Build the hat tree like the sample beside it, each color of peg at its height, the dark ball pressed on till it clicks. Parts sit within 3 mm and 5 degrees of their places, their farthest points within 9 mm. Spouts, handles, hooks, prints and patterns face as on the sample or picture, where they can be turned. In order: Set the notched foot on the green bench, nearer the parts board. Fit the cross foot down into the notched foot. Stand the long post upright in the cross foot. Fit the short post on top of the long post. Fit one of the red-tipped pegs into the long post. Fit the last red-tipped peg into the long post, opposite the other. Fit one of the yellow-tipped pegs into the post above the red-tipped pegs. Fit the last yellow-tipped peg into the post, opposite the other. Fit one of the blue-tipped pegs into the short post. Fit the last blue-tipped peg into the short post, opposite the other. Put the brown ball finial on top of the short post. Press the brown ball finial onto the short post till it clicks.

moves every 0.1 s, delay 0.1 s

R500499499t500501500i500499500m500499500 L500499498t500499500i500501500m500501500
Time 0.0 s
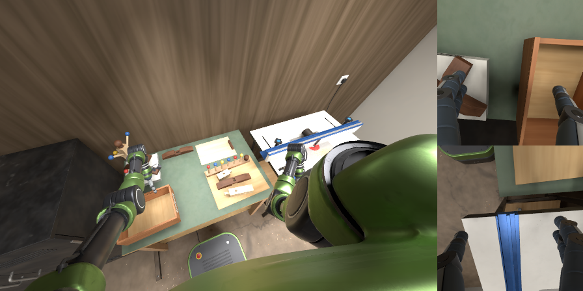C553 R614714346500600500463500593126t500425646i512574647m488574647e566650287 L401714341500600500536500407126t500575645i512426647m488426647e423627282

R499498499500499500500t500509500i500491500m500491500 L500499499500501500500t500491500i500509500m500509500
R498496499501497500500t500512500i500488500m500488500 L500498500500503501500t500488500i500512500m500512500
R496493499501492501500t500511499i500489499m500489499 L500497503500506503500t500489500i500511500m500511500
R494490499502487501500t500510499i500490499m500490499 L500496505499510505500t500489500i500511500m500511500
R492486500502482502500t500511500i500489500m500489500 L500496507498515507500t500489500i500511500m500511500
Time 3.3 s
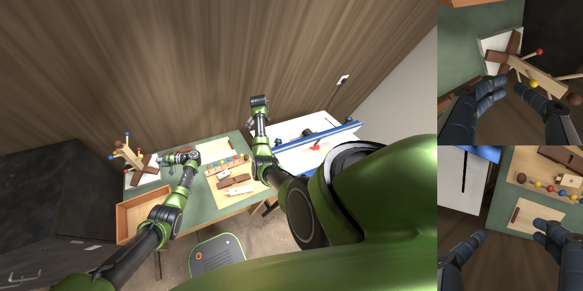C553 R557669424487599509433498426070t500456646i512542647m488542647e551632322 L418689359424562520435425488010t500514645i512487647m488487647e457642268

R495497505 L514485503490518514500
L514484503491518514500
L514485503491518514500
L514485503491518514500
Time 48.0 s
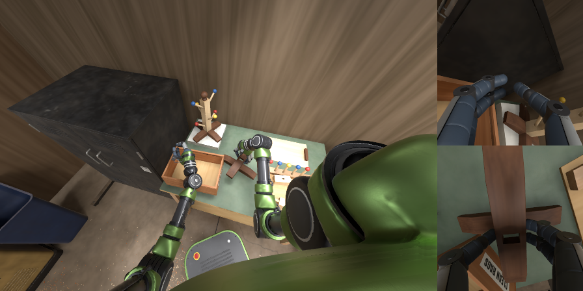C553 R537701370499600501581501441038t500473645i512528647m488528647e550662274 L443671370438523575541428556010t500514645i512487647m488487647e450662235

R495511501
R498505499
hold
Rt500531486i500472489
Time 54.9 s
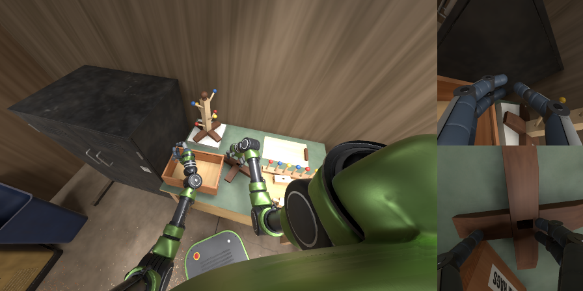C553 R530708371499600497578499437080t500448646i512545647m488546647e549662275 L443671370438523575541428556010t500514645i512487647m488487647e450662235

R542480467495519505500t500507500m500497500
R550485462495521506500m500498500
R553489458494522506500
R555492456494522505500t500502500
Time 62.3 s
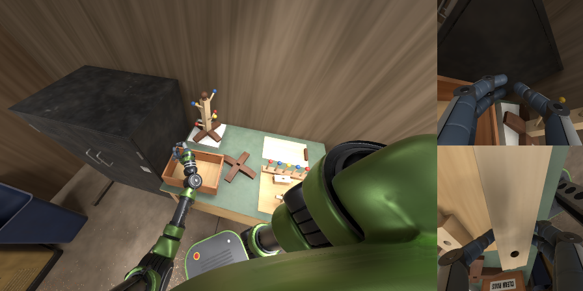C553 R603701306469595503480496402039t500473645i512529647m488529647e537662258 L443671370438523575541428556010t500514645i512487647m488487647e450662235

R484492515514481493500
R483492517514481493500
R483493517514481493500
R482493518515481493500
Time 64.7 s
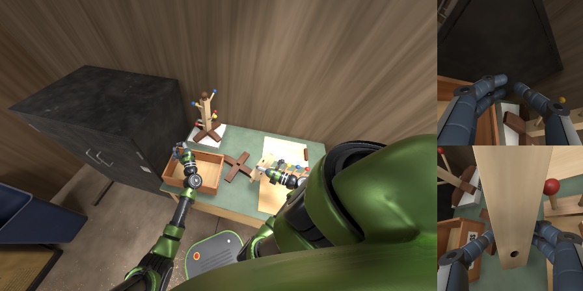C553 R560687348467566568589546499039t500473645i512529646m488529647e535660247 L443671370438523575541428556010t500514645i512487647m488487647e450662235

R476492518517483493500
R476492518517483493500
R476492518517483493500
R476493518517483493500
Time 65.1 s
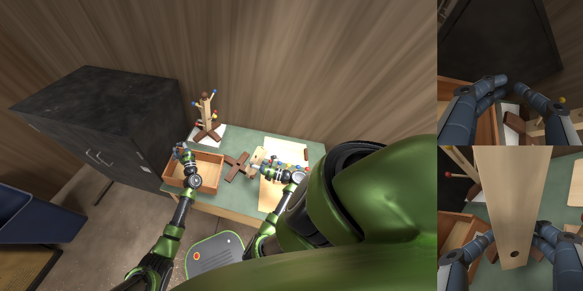C553 R553685354459556572590537522039t500473645i512529646m488529647e539661249 L443671370438523575541428556010t500514645i512487647m488487647e450662235

R476493517517483493500
R476494517517483493500
R477495516517483493500
R478496515517483493500
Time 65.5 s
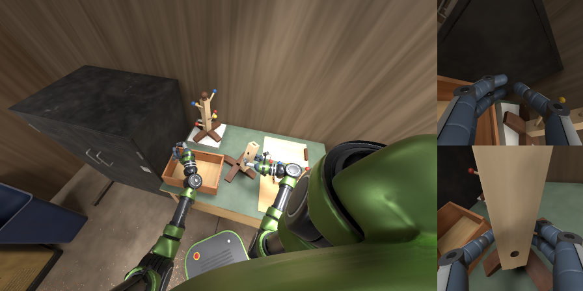C553 R543683361447544573585521549039t500473645i512529646m488529647e545662254 L443671370438523575541428556010t500514645i512487647m488487647e450662235

R480498514517484492500
R482502512516485493500
R485505509515487493500
R489508507512490495500
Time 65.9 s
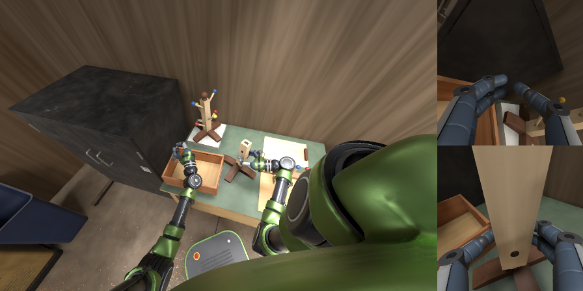C553 R536683366438535570575503566039t500473645i512529646m488529646e548663260 L443671370438523575541428556010t500514645i512487647m488487647e450662235

R492510504509492496500
R496509501
R498507500
hold
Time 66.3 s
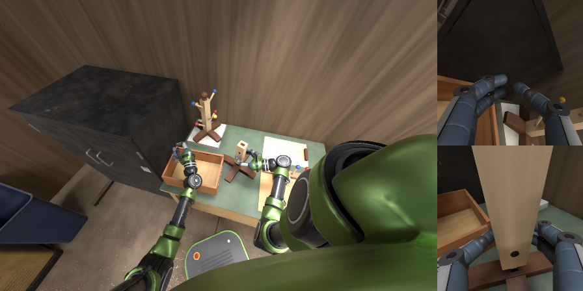C553 R534687367434532568570495571039t500473645i512529646m488529646e549663263 L443671370438523575541428556010t500514645i512487647m488487647e450662235

hold
Rt500531487
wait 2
R500500499
R500502499500500499500
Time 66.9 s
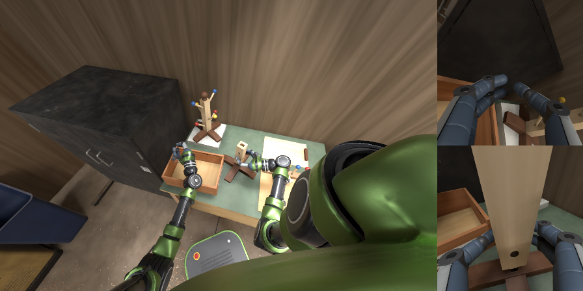C553 R534687367434532568570495571039t500473645i512529646m488529646e550663263 L443671370438523575541428556010t500514645i512487647m488487647e450662235

R500504499
R500504499
R500504499
R500504499
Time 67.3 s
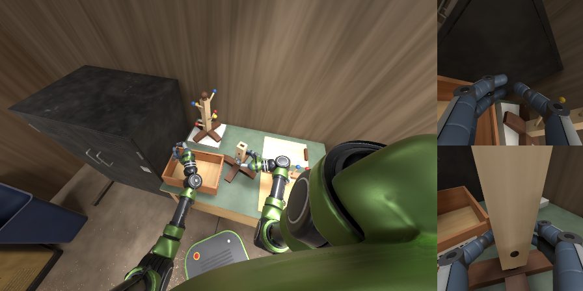C553 R534689368434532568570495571039t500473645i512529646m488529646e550663263 L443671370438523575541428556010t500514645i512487647m488487647e450662235

R500505499
R500506498
R500506498
R500506498
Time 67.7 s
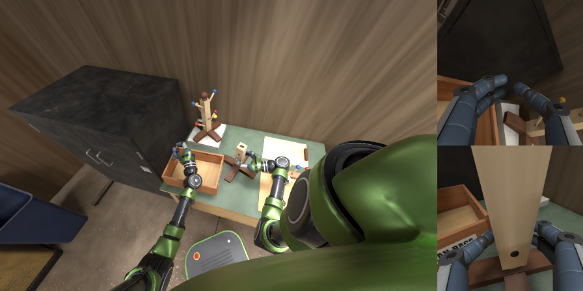C553 R535691368434532568570494571039t500473645i512529646m488529646e550663263 L443670370438523575541428556010t500514645i512487647m488487647e450662235

R500507499
R500509499
R499510499
R499510499
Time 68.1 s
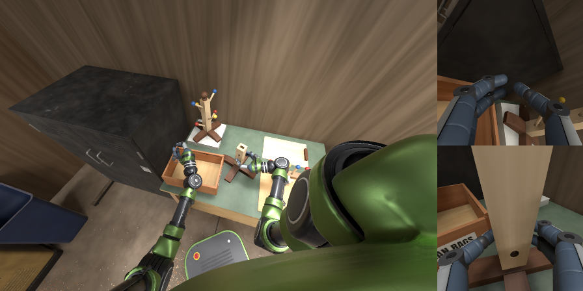C553 R534688369435532569571494570039t500473645i512529646m488529646e548658265 L442666373439523576542428556010t500514645i512487647m488487647e447657238

R499511499
R500511499
R500511499
R500510499
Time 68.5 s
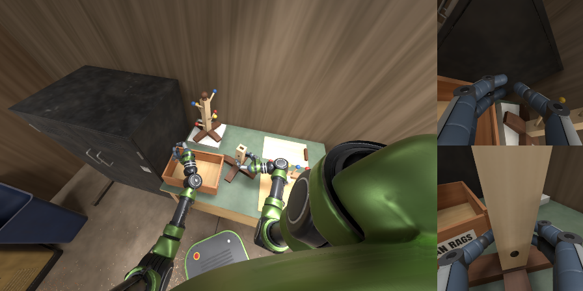C553 R534691370435532569571494570039t500473645i512529646m488529646e548658266 L442666373439523576542428556010t500514645i512487647m488487647e447657238

R500510498
R499511499
R499511499
R499511499
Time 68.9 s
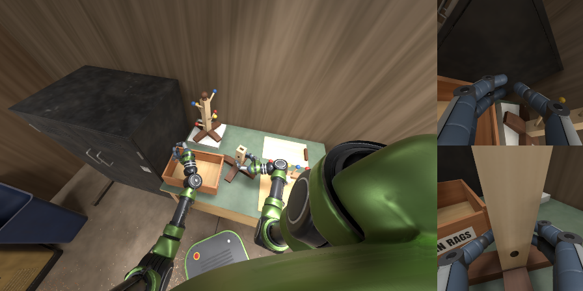C553 R534693370435532569571494570039t500473645i512529646m488529646e548658266 L442666373439523576542428556010t500514645i512487647m488487647e447657238

R500510498
hold
hold
Rt500533485i500472491m500472491
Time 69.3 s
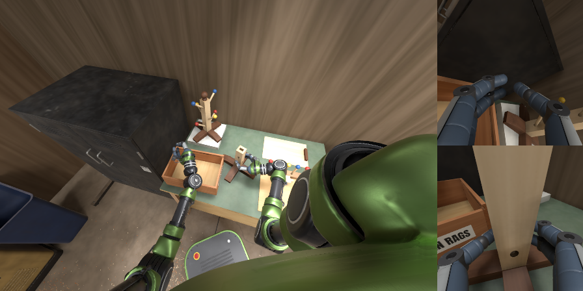C553 R534694370435531569571494570039t500473645i512529646m488529646e548658267 L442666373439523576542428556010t500514645i512487647m488487647e447657238

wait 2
R500503499499499499500t500519493i500484496m500484496
R500500499t500502500i500498500m500498500
R500499499500499499500t500499500i500501500m500501500
Rt500498500i500502500m500502500
Rt500497500i500503500m500503500
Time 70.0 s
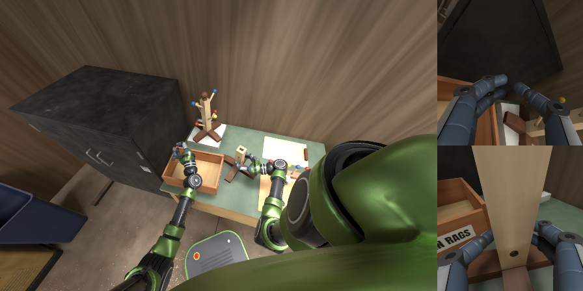C553 R534694370434532568571494571043t500471645i512531647m488531647e548658266 L442666373439523576542428556010t500514645i512487647m488487647e447657238

R499499498t500493500i500506500m500506500
Rt500492500m500505500
Rt500495500i500503500
hold
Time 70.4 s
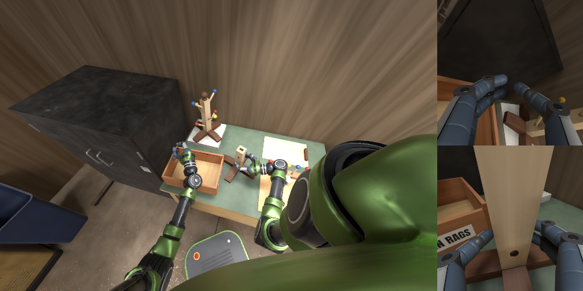C553 R535698368434532568570493571055t500464645i512536647m488536647e550662265 L443670370438523575541428556010t500514645i512487647m488487647e450662235

hold
R502497497t500502500i500498500m500498500
R506494494t500506499i500495499m500495499
R512490490501501500500t500503500i500498500m500498500
R516486487502501499500t500499501
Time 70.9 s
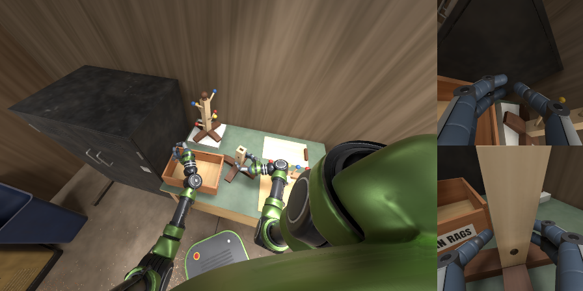C553 R536697366434532568570493571049t500467644i512533646m488533646e550663264 L443670370438523575541428556010t500514645i512487647m488487647e450662235

R518487485504500496500i500501500
R516491485507499493500i500501500m500501500
R512497486510498489500
R508503488513496485500
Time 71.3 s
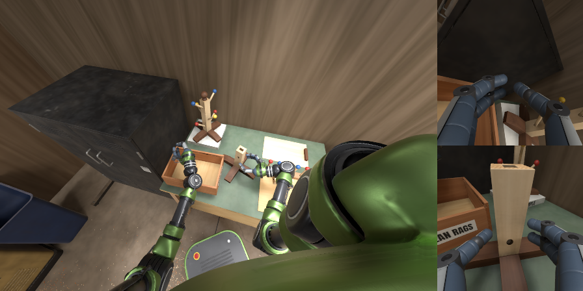C553 R542694362436531570569483571053t500464646i512534646m488534647e548663260 L443670370438523575541428556010t500514645i512487647m488487647e450662235

R504507489515494483500
R503510490515493482500
R502512489515492482500
R501513488514490482500
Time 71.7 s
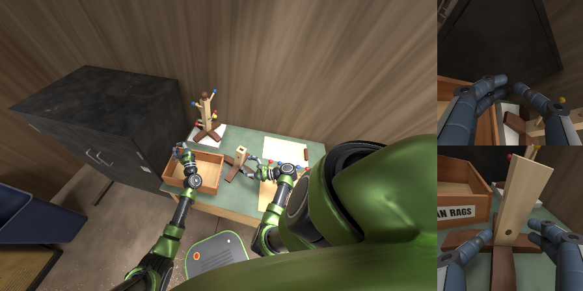C553 R544697358437532571557458570053t500464646i512534646m488535646e546662257 L443670370438523575541428556010t500514645i512487647m488487647e450662235

R501513487513488483500
R501512488512487483500
R501511488510486483500
R500511488509485483500
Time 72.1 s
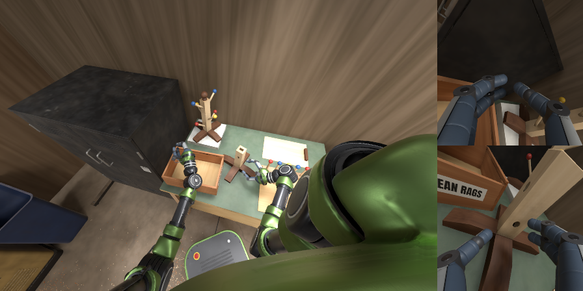C553 R544701354433535566536438569053t500464646i512534646m488535646e545662255 L443670370438523575541428556010t500514645i512487647m488487647e450662235

R501510487509484483500
R501509487508483484500
R501508488507483484500
R501506488507482484500
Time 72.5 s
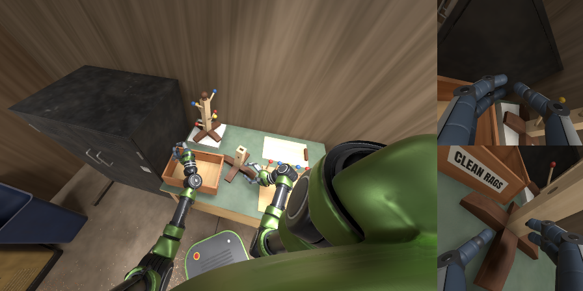C553 R544705350429542556509426567053t500464646i512534646m488535646e545662255 L443670370438523575541428556010t500514645i512487647m488487647e450662235

R502505489506482484500
R502505488506481485500
R503504489505481485500
R504503489505481485500
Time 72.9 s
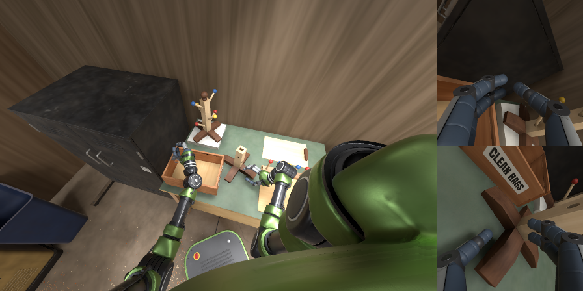C553 R545707346426552543481422560053t500464646i512534646m488535646e546662255 L443670370438523575541428556010t500514645i512487647m488487647e450662235

R504501489504481485500
R504501489504481485500
R505500490503481485500
R505500490503480485500
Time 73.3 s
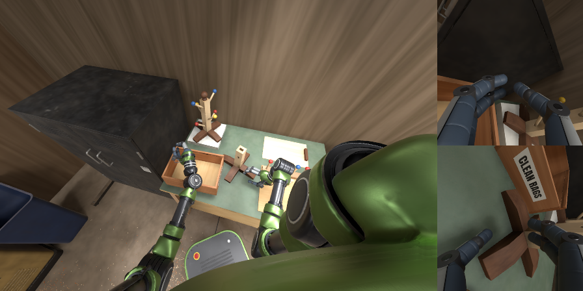C553 R547708342428563529455426549053t500464646i512534646m488535646e546662255 L443670370438523575541428556010t500514645i512487647m488487647e450662235

R506499491502480485500
R506499492502480486500
R507498493501480486500
R507498494500480486500
